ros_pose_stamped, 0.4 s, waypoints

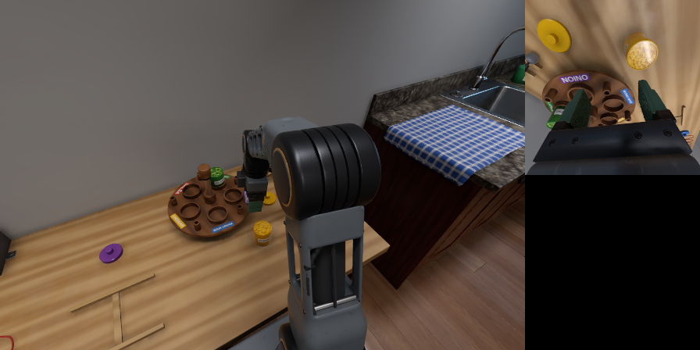R 467 -72 136, 3 9 -100, -96 29 0, 74. Base. Camera 15 128 660, 67 -34 -66, -46 -89 0
pose: {position: {x: 0.4673, y: -0.0723, z: 0.1359}, orientation: {x: -0.597, y: 0.801, z: 0.028, w: 0.041}}
gripper: {position: 0.0744}
base: {forward: 0.0000, left: 0.0000, turn_left: 0.000}

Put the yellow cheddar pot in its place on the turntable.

pose: {position: {x: 0.4066, y: -0.0747, z: 0.1017}, orientation: {x: -0.582, y: 0.813, z: 0.003, w: 0.003}}
base: {forward: 0.0001, left: 0.0000, turn_left: 0.000}
